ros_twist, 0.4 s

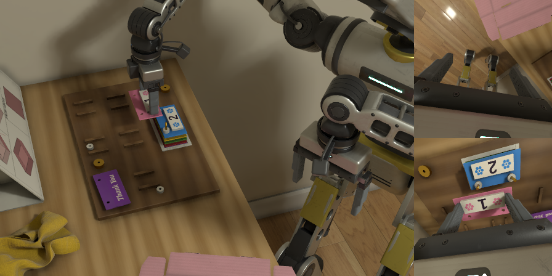R 276 -502 105, 1 0 -100, 53 85 0, 79. L 401 49 268, 0 0 -100, 0 -100 0, 110. Base. Camera 1176 400 1159, -57 -46 -68, -63 77 1

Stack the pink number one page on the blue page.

right_twist: {linear: {x: -0.018, y: 0.035, z: -0.004}, angular: {x: 0.00, y: 0.00, z: 0.01}}
right_gripper: {position: 0.075}
left_twist: {linear: {x: 0.000, y: 0.000, z: 0.000}, angular: {x: 0.00, y: 0.00, z: 0.00}}
left_gripper: {position: 0.110}
cmd_vel: {linear: {x: 0.000, y: 0.000}, angular: {z: 0.000}}
